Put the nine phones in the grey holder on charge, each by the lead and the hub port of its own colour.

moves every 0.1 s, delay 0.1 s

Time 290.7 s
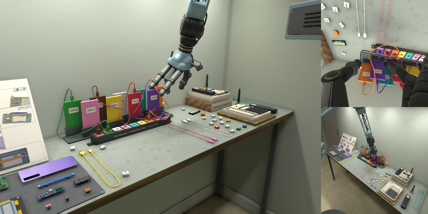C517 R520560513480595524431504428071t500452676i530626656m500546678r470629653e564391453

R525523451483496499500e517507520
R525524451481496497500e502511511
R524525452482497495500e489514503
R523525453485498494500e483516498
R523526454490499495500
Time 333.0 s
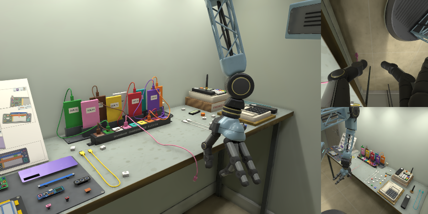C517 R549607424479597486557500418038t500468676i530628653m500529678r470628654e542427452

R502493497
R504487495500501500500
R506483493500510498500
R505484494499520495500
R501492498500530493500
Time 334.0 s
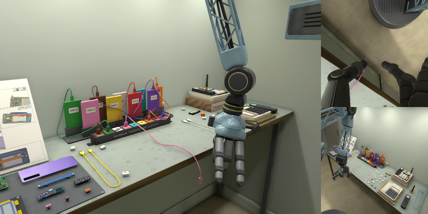C517 R550603423484599501490499400040t500467676i530628653m500530678r470628654e539423445

R497512504505538507500e499526510
R498513505505536510500
R497515505504529511500
R496518505503522511500
R495518505502512507500
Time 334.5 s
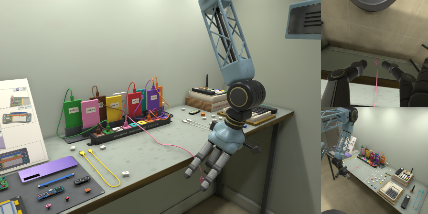C517 R548609426479596519434501425040t500467676i530628653m500530678r470628654e538437450

R496516504
R497509501
hold
R501500500
hold
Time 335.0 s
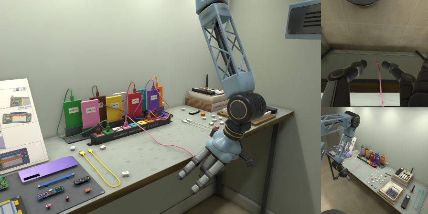C517 R546616428475594525424497436040t500467676i530628653m500530678r470628654e539446453

hold
R500500500
R499500500
R495503498503499498500
R491506497507498495500e477503468
R488507497510498492500
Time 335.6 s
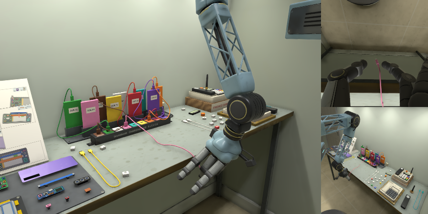C517 R546616428476593526424498435040t500467676i530628653m500530678r470628654e538446451

R487506500511498491500
R488503504508498494500
R490500506504499497500
R495499506502500499500
hold
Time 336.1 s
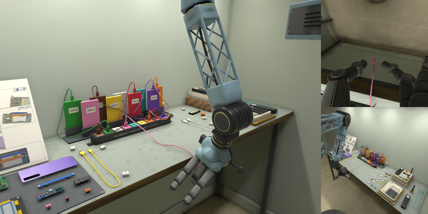C517 R540619428485591538427516433040t500467676i530628653m500530678r470628654e526446432

hold
R499499501
R499498502
R499498502
hold
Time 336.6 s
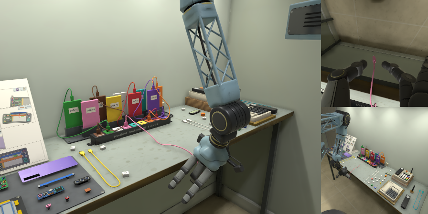C517 R539619429485591539427516434040t500467676i530628653m500530678r470628654e526445431

R500500500
hold
Rt500508501m500496501
Rt500506502
Rt500506501m500496501
Rt500508500m500496501
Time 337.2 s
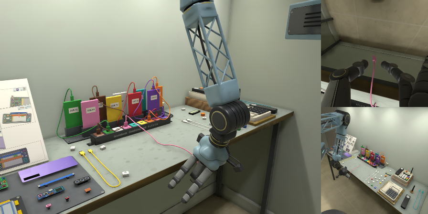C517 R539618430485591539427517434033t500472677i530628653m500528679r470628654e526445431

Rt500510499m500495500
Rt500510499m500495500
Rt500510499m500494500
Rt500508498m500494499
Rt500506499m500494499
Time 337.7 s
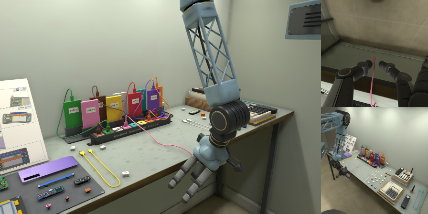C517 R539618430485591539427516434014t500484676i530628653m500521679r470628654e526445431

Rm500493499
Rm500494499
Rm500494499
Rm500493498
R501499499t500502499m500492497
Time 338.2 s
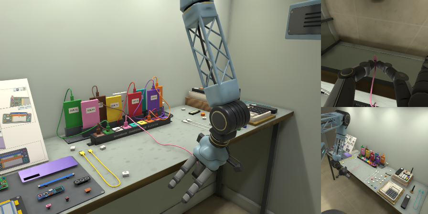C517 R539618430485591539427516434002t500489675i530628653m500514678r470628654e526445431

R504496496t500503498m500491496
R507492492499498499500
R509490490497489498500t500504498
R509490491494479497500
R509492494492471496500e511485518
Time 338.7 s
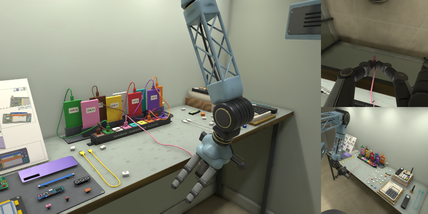C517 R541616427485591538429516431001t500488675i530628653m500512678r470628654e526442430

R507493496491466495500e514483522
R505493498492462496500e515484522
R505493498493461497500e516485523
R504493498494462498500
R504493499494462498500
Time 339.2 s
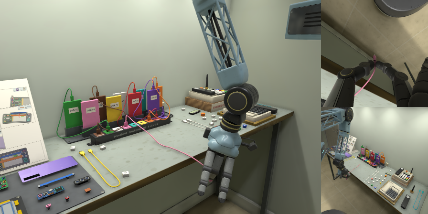C517 R544612424477596514480509402000t500488675i530628653m500512678r470628654e532435440

R504493498495463499500
R504493499496466500500
R504494499497472501500
R503494499498479501500e511492513
R502496499499488501500
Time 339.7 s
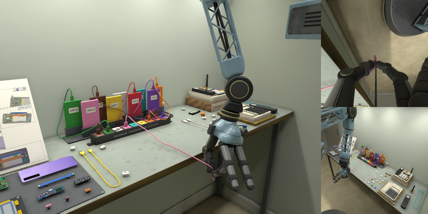C517 R546609423478597490544501410000t500488675i530628653m500512678r470628654e538429447

hold
hold
hold
Rt500495498m500504499
hold
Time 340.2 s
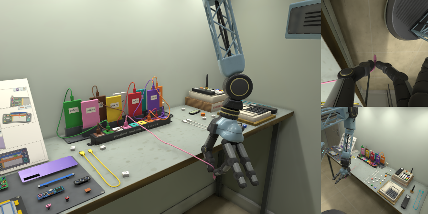C517 R547607422478597486557500418000t500488675i530628653m500512678r470628654e540427449

Rt500495498
Rt500493499m500504499
Rt500490502m500505500
Rt500488503m500506501
Rt500488502m500507501
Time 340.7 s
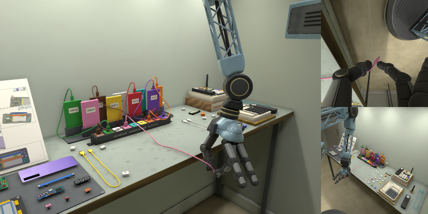C517 R547607422478597486557500418015t500480673i530628653m500518676r470628654e540427449

Rt500491501m500507501
Rm500507501
Rm500507501
hold
hold
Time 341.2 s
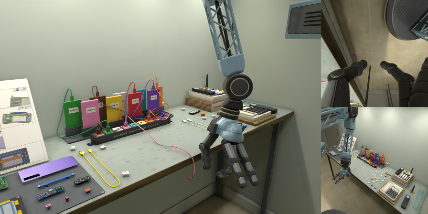C517 R547607422478597486557500418037t500468675i530628653m500528678r470628654e540427449

R501499500m500501500
R502493497
R504487495500501499500
R506483493500510497500
R505483494499520495500
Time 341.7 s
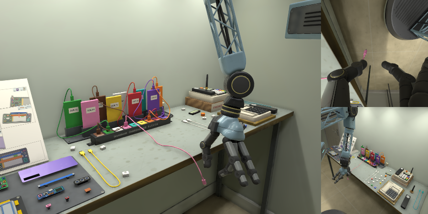C517 R548605421479597486556500417040t500467675i530628653m500530678r470628654e540425448

R502492498500530494500
R498502503501536493500
R496508504502539495500e490506488
R496509504504540498500e490510490
R497510504505539501500e489514491
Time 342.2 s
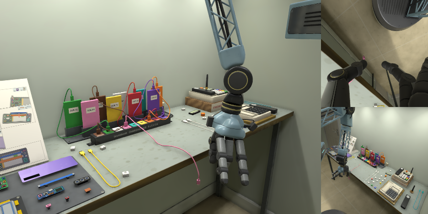C517 R548602421483599497505498400040t500467675i530628653m500530678r470628654e538421443

R497510504505539504500
R497511504505538508500
R498513505505536510500
R497516505504530511500
R496518505503522510500
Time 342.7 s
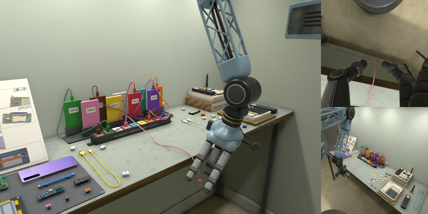C517 R546608424480596518439502421040t500467675i530628653m500530678r470628654e535432443

R496518505502511507500e506531516
R496516504501503503500
R497509502
hold
R501500500
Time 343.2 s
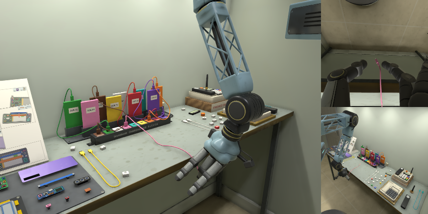C517 R544616426475594525424497435040t500467675i530628653m500530678r470628654e536445449

hold
hold
hold
R497503498503502499500
R494506497507504497500
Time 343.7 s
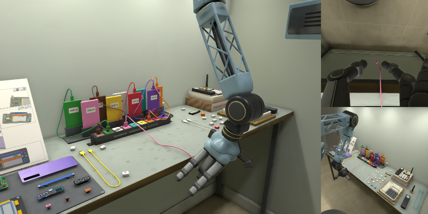C517 R544616426475593525424497435040t500467675i530628653m500530678r470628654e536445449

R491508495511506495500
R490508495513508494500
R490507498514508494500
R490504501513507495500
R491502504508504497500
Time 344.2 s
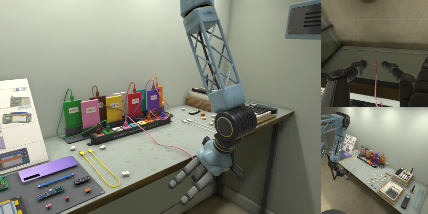C517 R540620425486589544418514445040t500467675i530628653m500530678r470628654e524450427

R493500506
Re501499502
R499499502501500500500
hold
hold
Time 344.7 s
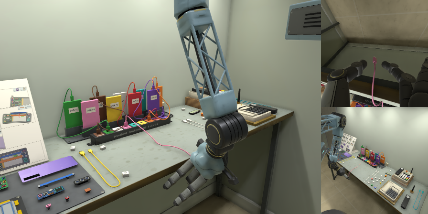C517 R538620427490586551416520449040t500467675i530628653m500530678r470628654e521450421

hold
hold
hold
R499500500
hold
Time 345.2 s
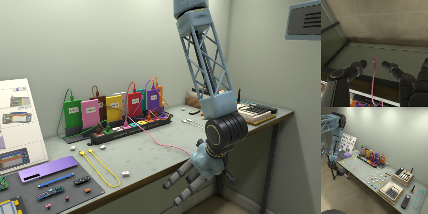C517 R538620427490585551416520449040t500467675i530628653m500530678r470628654e521450420

R499500500
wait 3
Rt500505502m500496501
hold
Rt500506501m500496501
Rt500508500m500495500
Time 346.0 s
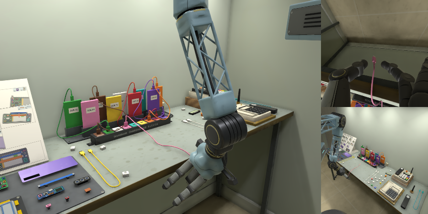C517 R537620427490585551416520449035t500470677i530628653m500528679r470628654e521450420

Rt500509499m500495500
Rt500509499m500494500
Rt500509499m500494500
Rt500509499m500494499
Rt500508499m500493499
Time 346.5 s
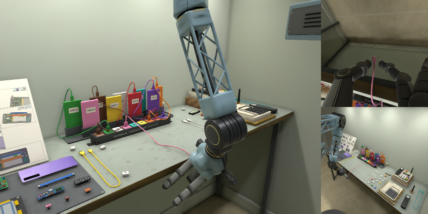C517 R537620427490585551416520449016t500481676i530628653m500521679r470628654e521450420

Rm500493499
Rm500493498
Rm500493498
R501498499t500503499m500492497
R507486493499500499500t500504498m500492497
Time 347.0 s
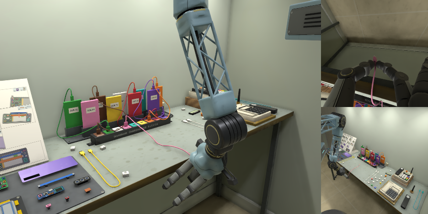C517 R537620427490585551416520449002t500488675i530628653m500514678r470628654e521450420

R512472486499499498500t500506498m500491497
R511456487498498498500t500506497e504456497
R507446491498497497500t500507497e509443499
R502444498497496497500t500508497
R498447503497496497500e520438507
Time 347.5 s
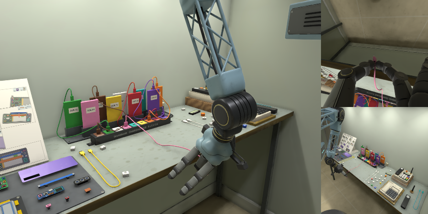C517 R541603422491587548418521446001t500488675i530628653m500512678r470628654e523434419

R496449507497496497500e525438511
R494450510496496497500
R493451510496495498500
R492452510496494499500
R492453511495493500500
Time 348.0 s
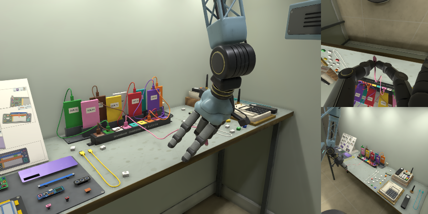C517 R539577425491590542424521438001t500489675i530628653m500513678r470628654e536401422

R491453512495492500500e539444496
R488453512495491500500e541446492
R484453512495490500500e542449488
R480453513495489501500e542453483
R473450515495486502500
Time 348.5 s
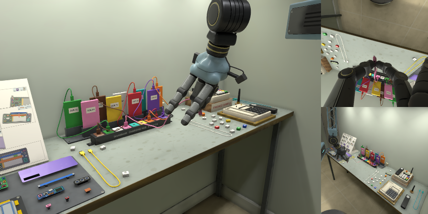C517 R533552431485594532435515425001t500489675i530628653m500513678r470628654e556372418

R466448516495484503500
R459450516495483503500
R454454515495482503500
R448459514496482504500
R445464513497482504500
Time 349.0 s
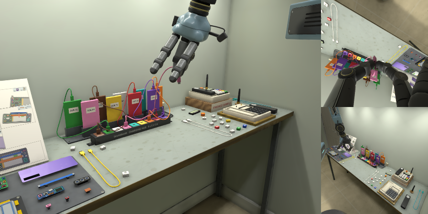C517 R517528438475595519456506410001t500489675i530628653m500513678r470628654e573354403

R441470512498483504500
R437476510498484503500e485510501
R434484507498488503500e476516500
R432491504499491502500
R431498502
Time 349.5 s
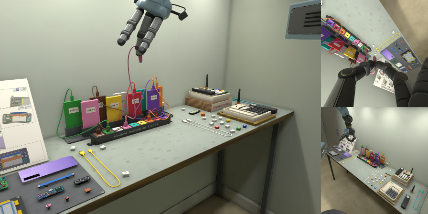C517 R482511444466594503487499401001t500489675i530628653m500513678r470628654e567356400

R431503500e461531492
R431508499e459536491
R432512501e459540494
R435517507e460545500
R440522514500500502500e462549506
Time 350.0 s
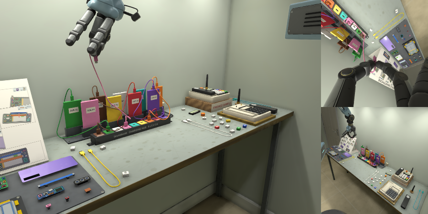C517 R446513444466594502492499400001t500489675i530628653m500513678r470628654e546374396

R454530527
R471537541
R490542551
R504543555e492537541
R512543550
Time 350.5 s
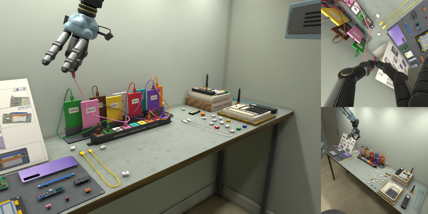C517 R426527456466594502492499400001t500489675i530628653m500513678r470628654e531399406

R514542544
R513536535
R512528526
R507515514
hold
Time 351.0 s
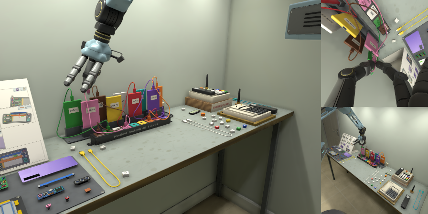C517 R431548479465594501492498400001t500489675i530628653m500513678r470628654e530414423

R501500500
hold
hold
hold
R500501500500496500500
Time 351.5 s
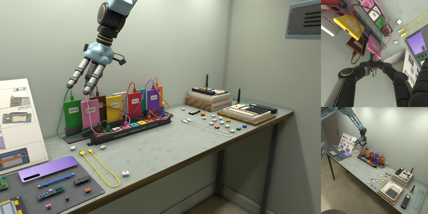C517 R432550481464593501492498400001t500489675i530628653m500513678r470628654e530415424

R499503501499491501500
R499504503499488501500
R499504504498488501500
R499503502498489501500e503511515
R499503502498490501500
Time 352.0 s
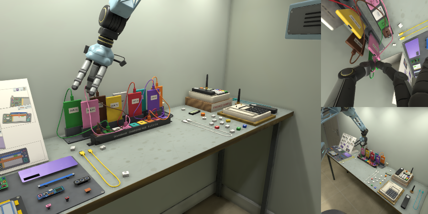C517 R431552482464593494509497400001t500489675i530628653m500513678r470628654e532418431

R500503501499493501500
hold
hold
hold
R500499500
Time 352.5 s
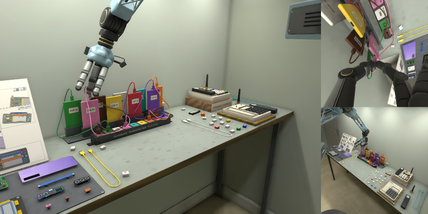C517 R431553482464593490517496402001t500489675i530628653m500513678r470628654e533421434

hold
hold
hold
R500501500500499500500
R500503500
R499503500499499500500
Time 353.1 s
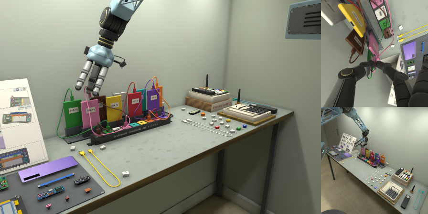C517 R431553482464593489517496402001t500489675i530628653m500513678r470628654e533421434

R498502500
R499502500
R501504499
R501504499
R501504500
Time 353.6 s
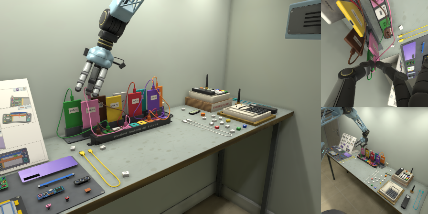C517 R430554482464593488518495402001t500489675i530628653m500513678r470628654e533423435

R501504500
hold
hold
R501504500500497500500
R501505501500494500500
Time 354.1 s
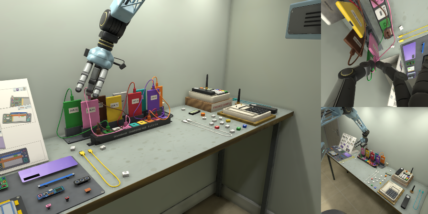C517 R431555482464592488518495402001t500489675i530628653m500513678r470628654e533423435

R501506501500495500500
R500507500
R500507499
R500508499
hold
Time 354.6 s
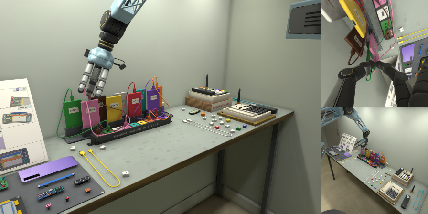C517 R431555482464592486524495403001t500489675i530628653m500513678r470628654e533425437

hold
hold
R500507499501496498500
R499508499502494497500
R499509498502495497500
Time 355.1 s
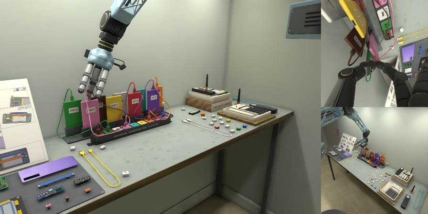C517 R431556482464592486524495403001t500489675i530628653m500513678r470628654e533425437

R500511498
R501511499500500499500t500500499m500493498
R501511500
hold
Rt500502500m500494499
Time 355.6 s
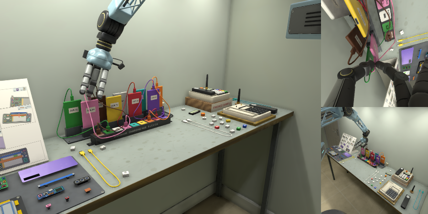C517 R430556482467593486529496404001t500488674i530628653m500512677r470628654e532427437

Rt500504501m500495500
Rt500506500m500496500
hold
hold
R501511497502497500500
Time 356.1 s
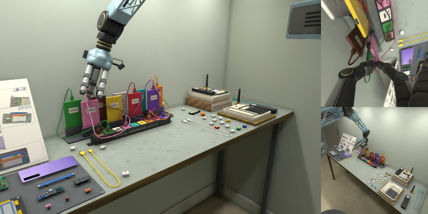C517 R430556482467593486529496404001t500489675i530628653m500513678r470628654e532427437

R501511497504495500500
R501512497
R500513498502499499500
hold
hold
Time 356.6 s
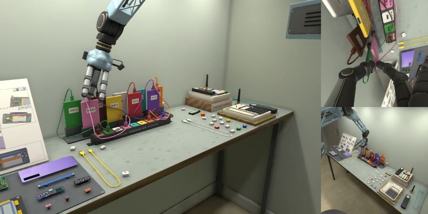C517 R430557482467594489533501406001t500490675i530628653m500514678r470628654e532426436

R500511499
hold
hold
R501505499t500499499m500492497
R501500500m500491497
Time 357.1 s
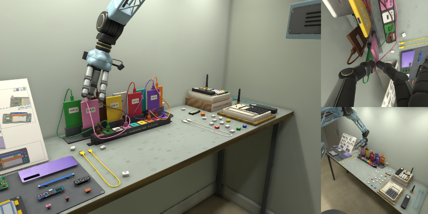C517 R430557482467594489534501406001t500490675i530628653m500514678r470628654e532427435

R500499500t500499498
Rt500501498m500491496
Rt500504498
Rt500508498m500492496
Rt500493500m500504500
Rt500495498
Rm500504499
